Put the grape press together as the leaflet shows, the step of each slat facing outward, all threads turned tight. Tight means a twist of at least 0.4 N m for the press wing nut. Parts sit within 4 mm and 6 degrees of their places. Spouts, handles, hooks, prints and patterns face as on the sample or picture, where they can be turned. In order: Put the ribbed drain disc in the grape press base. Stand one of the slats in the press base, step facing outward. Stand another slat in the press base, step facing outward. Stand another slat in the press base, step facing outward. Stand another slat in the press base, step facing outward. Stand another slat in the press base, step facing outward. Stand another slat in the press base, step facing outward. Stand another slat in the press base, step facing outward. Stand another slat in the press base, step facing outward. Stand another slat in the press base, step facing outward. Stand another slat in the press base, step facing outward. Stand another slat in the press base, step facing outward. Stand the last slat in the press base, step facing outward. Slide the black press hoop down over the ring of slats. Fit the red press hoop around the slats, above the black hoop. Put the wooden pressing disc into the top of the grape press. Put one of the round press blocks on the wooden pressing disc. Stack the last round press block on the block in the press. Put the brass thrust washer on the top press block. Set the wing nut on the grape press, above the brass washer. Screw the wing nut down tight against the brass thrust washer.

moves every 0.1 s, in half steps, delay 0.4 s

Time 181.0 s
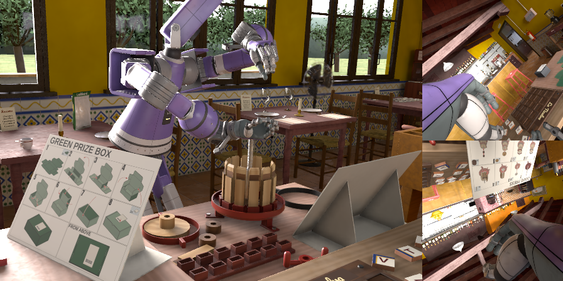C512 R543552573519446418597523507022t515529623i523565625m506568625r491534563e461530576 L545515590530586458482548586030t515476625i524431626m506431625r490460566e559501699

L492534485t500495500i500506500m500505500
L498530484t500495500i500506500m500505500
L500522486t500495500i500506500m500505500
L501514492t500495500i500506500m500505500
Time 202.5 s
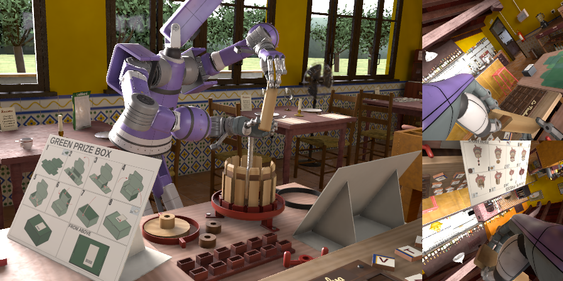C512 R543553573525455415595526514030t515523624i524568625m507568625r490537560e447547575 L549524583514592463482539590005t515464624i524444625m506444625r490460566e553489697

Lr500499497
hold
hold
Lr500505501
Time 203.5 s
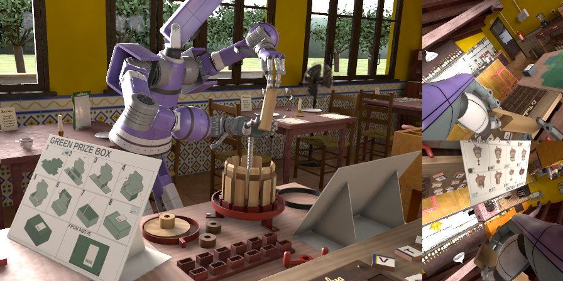C512 R543553573525455414595526514030t516523624i524568625m507568625r490537560e447547575 L549524583514592463481539590002t516462624i527445625m507445625r490463560e553489697

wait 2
Rt500508498i500497499m500496498
R500500502t499500500i500499500m500499500
R500502502t500499500i500501500m500501500
R500502502t500499500i500502500m500502500
R498502502t500499500i500503500m500502500
Rt500498500i500503500m500503500
R500502502t500491500i500508500m500509500r500501502
R499502504t500490500i500510500m500511500r500502504
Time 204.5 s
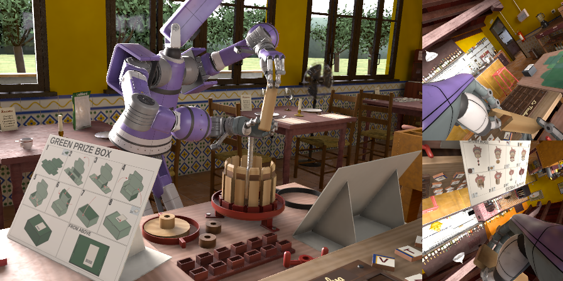C512 R543553573525455414595526514032t515522624i524569625m507569626r490537560e447547575 L549524583514592463482539590002t516462624i527446625m507445625r490464560e553489697

R496508515t500493500r500502504
R490516526502500500500t500498500r500502504
R483534533512502500500m499501500
R476548532524504501500e505524509
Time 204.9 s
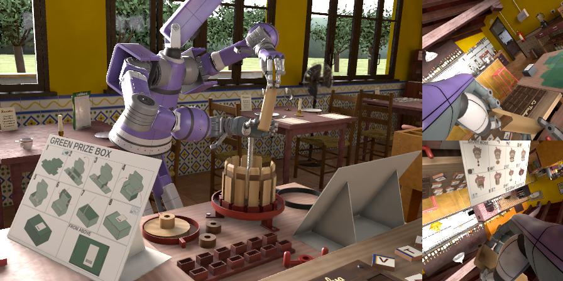C512 R543553574525455415595526514041t515518624i524574625m507574626r490537560e447547576 L549524583514592463482539590002t516462624i527446625m507445626r490464560e553489697

R475558520538506500500e497522508
R474560502547508501500e486518504
R473558492549508503500e478512501
R470560490549508503500e473510498
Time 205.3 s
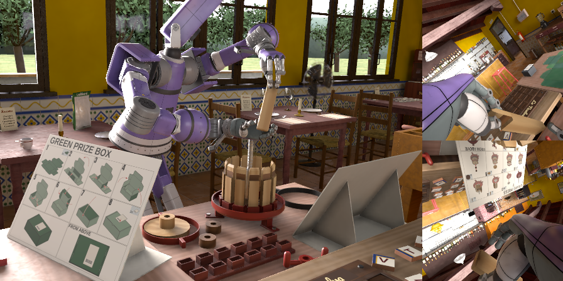C512 R541557578525458413595526515055t515512624i524581625m507582626r490540565e448550577 L549524583514592463482539590002t515462624i527446625m507444626r490464560e553489697

R470554486549508501500e467502495
R469554480551508501500 L502502502500502500500
R468548474551508501500 L508510511500506498500
R465546471551508503500 L515526522503512495500
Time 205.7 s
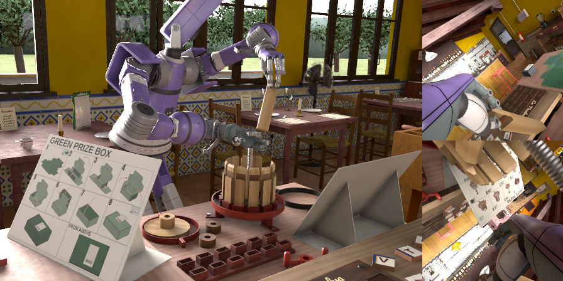C512 R535571580520489403596522518055t515512624i524581625m506582626r490540566e446554578 L549524583514592463482539590002t515462624i527446625m507444626r490464560e553490697

R463542465551508503500 L530546540507522491500
R460540459551508503500 L540564555508530489500
R459536453551508503500 L548572566508534487500e533542560
R459534451551508503500 L548574568508536487500
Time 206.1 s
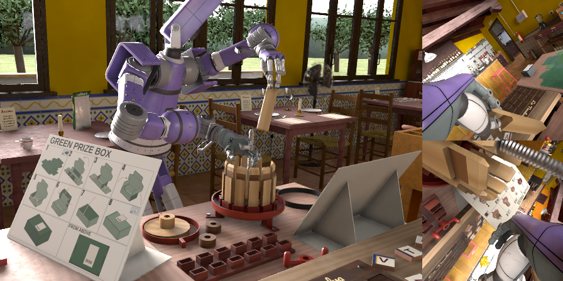C512 R528584576514525404597515519055t515512624i524581625m506582626r490540566e437554576 L550524584514592463484539591002t515462624i527446625m507444626r490464560e554490698

R458532449551508501500 L548574566510536486500
R456534450549508501500 L548574564510536484500
R456534446551508503500 L548576566510538484500
R458534449551508503500 L544574564510538484500
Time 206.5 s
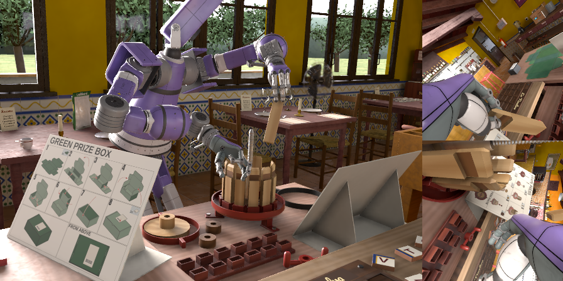C512 R519594568508559420598510518055t515512624i524581625m506582626r490540566e424547574 L558537595514593465506534594002t515462624i527446625m507444626r490464560e561498709

R456534448551508501500 L538576565510538484500
R456534450549508501500 L526576565510538484500e502546530
R458534449549508501500 L508580568512540484500e500536530
R461534451547508501500 L490582568512542484500e498532531
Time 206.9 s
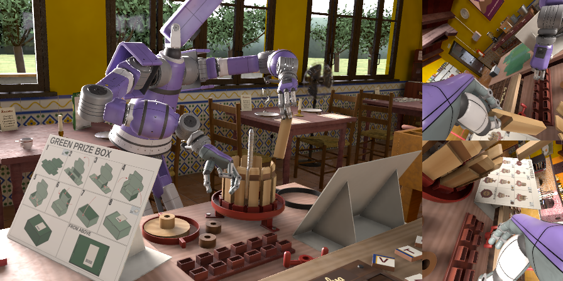C512 R509603558503585447599506514055t515512624i524581625m506582626r490540566e413540574 L568553609515593468534526590002t515462624i527446625m507444626r490464560e566513720

R471526466536506501500 L471576563510540484500
R483516478524504501500 L460570556510536484500
R491508491 L462554542508528489500
R496502499504500499500 L470536529507518493500
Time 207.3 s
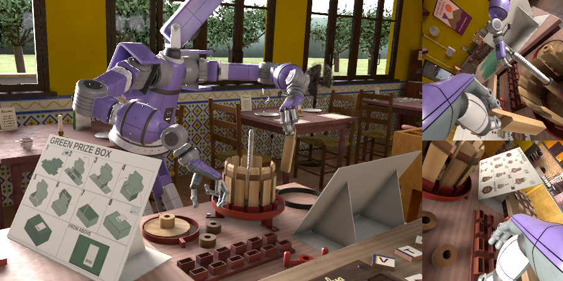C512 R499611548500598481600502509055t515512624i524581625m506582626r490540566e410537574 L574570624517594470561514578002t515462624i527446625m507444626r490464560e567524727

L484516512504510497500
hold
L498500500500500500500
hold
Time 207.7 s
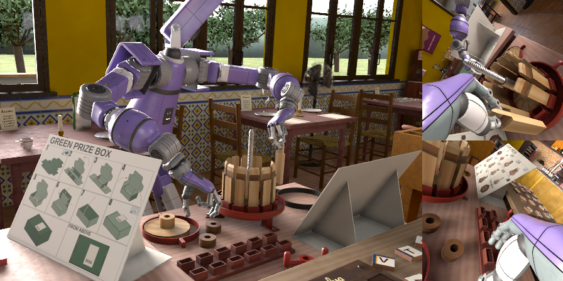C512 R495615543499600500600501506055t515512624i524581625m506582626r490540566e413540574 L567585636519594471580502560002t515462624i527446625m507444626r490464560e566530733

R500500500
hold
L495500497498498500500
L491500491496494503500
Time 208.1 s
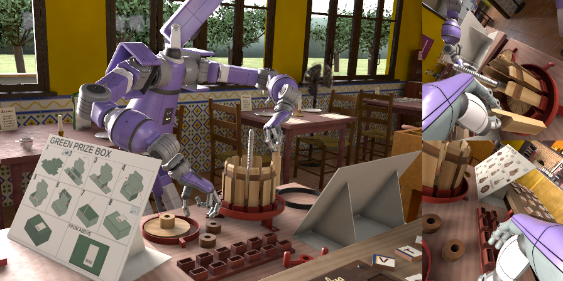C512 R495615543500600500600500506055t515512624i524581625m506582626r490540566e412540574 L565587638519594472583500556002t515462624i527446625m507444626r490464560e566530734

L484502488494490503500
L480502485492488503500
L475506483494492501500e500496498
L473508482
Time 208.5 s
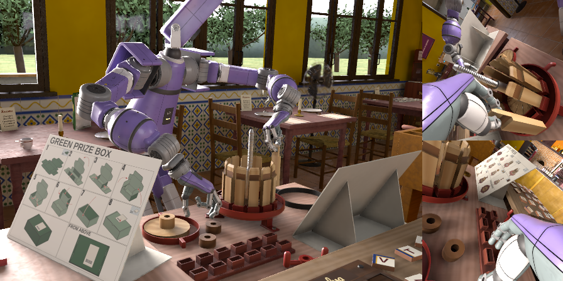C512 R495615543500600500600500506055t515512624i524581625m506582626r490540566e412540574 L564587638519594471582501557002t515462624i527446625m507444626r490464560e566531734

L475506481
L480508485
L489504492
hold
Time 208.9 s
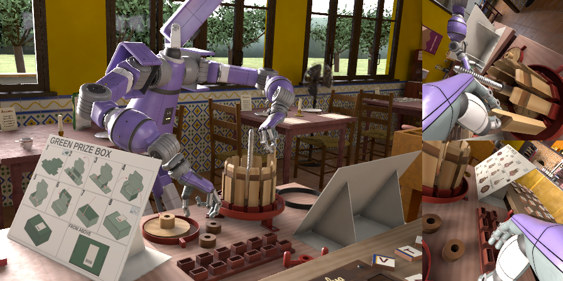C512 R495615543500600500600500506055t515512624i524581625m506582626r490540566e413540574 L559588634520593469578504563002t515462624i527446625m507444626r490464560e566531734

hold
hold
L500506500
L498510502
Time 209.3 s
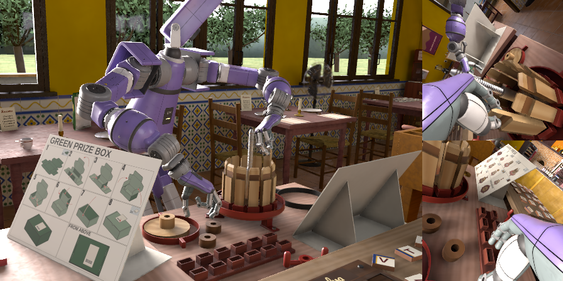C512 R495615543500600500600500506055t515512624i524581625m506582626r490540566e413540574 L556589631520593469578504563002t515462624i527446625m507444626r490464560e566531732

L498514502
L500514500
L502520500
L500528500
L498538502
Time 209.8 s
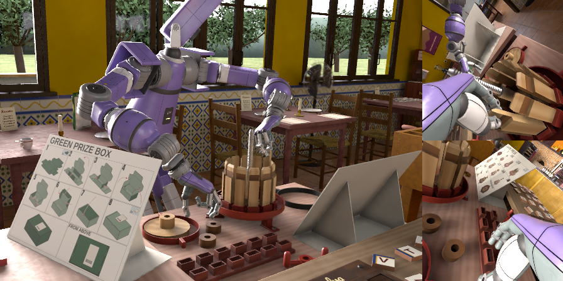C512 R495615543500600500600500506055t515512624i524581625m506582626r490540566e413540574 L556591632520593469578504562002t515462624i527446625m507444626r490464560e566531732

L499548506
L499548508
L499544510
hold
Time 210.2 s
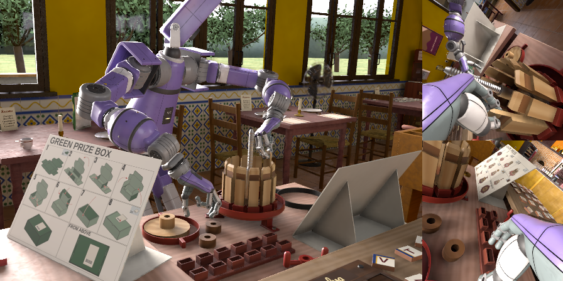C512 R495615543500600500600500506055t515512624i524581625m506582626r490540566e413539574 L556593631521592467578505563002t514462624i527447624m507444626r490464560e566533731

hold
L499536510
L499526510
L499514510e502496500
L499504508e502490500
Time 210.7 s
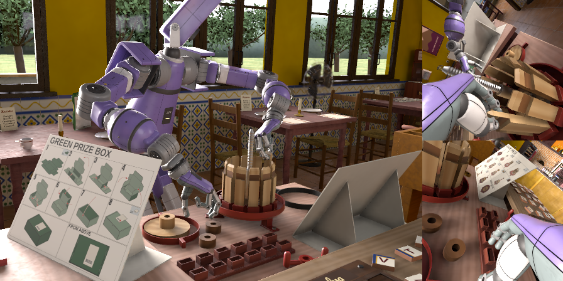C512 R494615543500600500600500506055t515512624i524581625m506582626r490540566e413540574 L556593630521592466578506563001t511462624i526448624m506444625r490464560e566534731

L501496506
L500492502
L500492500
hold
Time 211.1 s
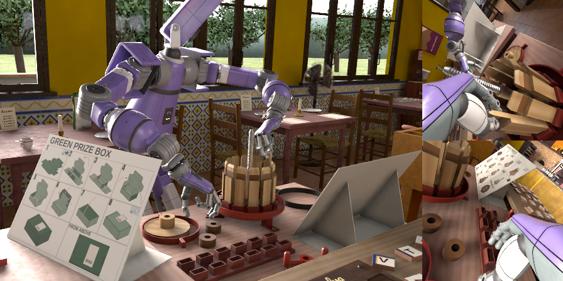C512 R495615543500600500600500507055t515512624i524581625m506582626r490540566e413540574 L556593631520592468578505563002t512462624i527448624m507444625r490464560e566533731

L500498500
hold
hold
L500500498498498500500
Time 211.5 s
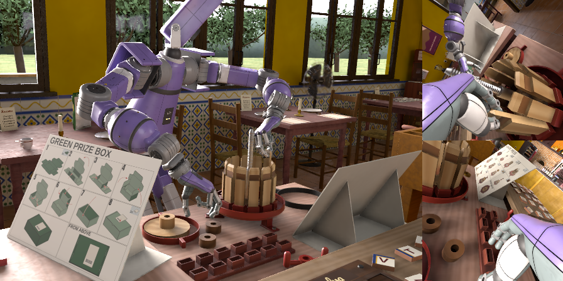C512 R495615543500600500600500506055t515512624i524581625m506582626r490540566e412540574 L556591632520593469578504562002t513462624i527447624m507444626r490464560e566532732

L500502498498494500500
L500504498496490499500
L499504496493486497500
L499502496496488499500
L500500498498492500500
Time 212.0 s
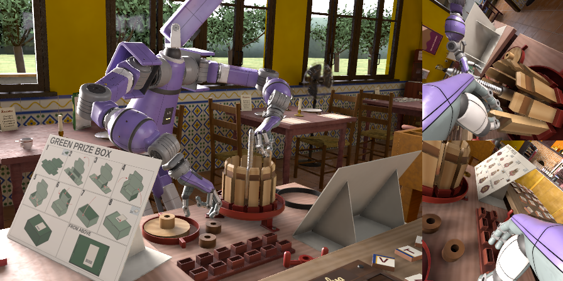C512 R495615543500600500600500506055t515512624i524581625m506582626r490540566e412540574 L556591631520593468577505563002t513462624i527447624m507444626r490464560e566532732

hold
hold
L500502500
hold
